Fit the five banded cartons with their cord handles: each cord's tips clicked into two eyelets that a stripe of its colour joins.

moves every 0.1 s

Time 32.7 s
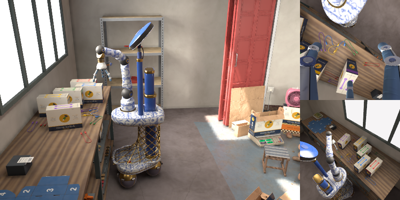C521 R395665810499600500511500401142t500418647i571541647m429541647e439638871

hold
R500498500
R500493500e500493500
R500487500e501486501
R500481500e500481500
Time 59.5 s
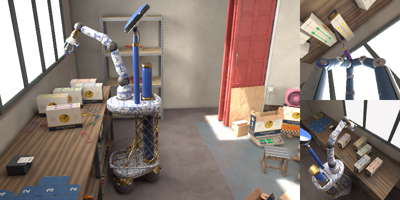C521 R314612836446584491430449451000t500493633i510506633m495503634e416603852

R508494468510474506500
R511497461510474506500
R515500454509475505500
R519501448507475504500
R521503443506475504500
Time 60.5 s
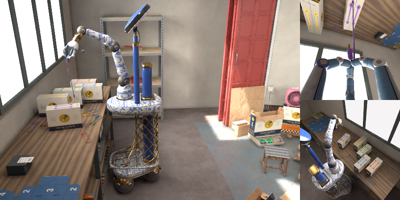C521 R332612782451580465510465407000t500494633i510506633m495503634e421602846

R512502469502487504500
R509502477501490503500
R506501483500493502500
R504500490500495501500
R502500496
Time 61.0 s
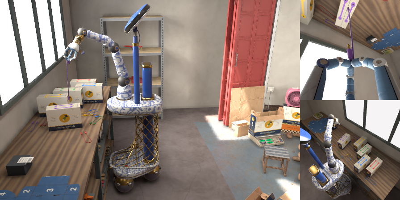C521 R336613770453578459528469409000t500494633i510506633m495503634e420603843

hold
hold
hold
hold
hold
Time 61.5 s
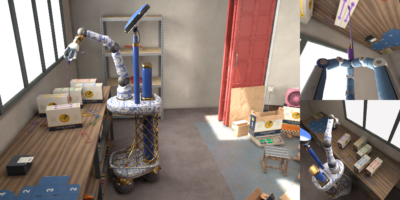C521 R336614770453578458528468409000t500494633i510506633m495503634e420603843

hold
hold
hold
hold
hold
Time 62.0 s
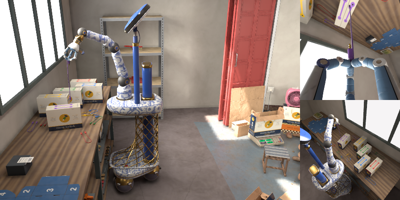C521 R336614770453578458528468409000t500494633i510506633m495503634e420603843

hold
hold
hold
hold
hold
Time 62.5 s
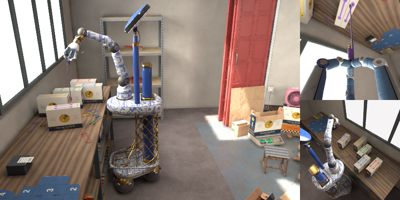C521 R336614770453578458528468409000t500494633i510506633m495503634e420603843

hold
hold
hold
hold
hold
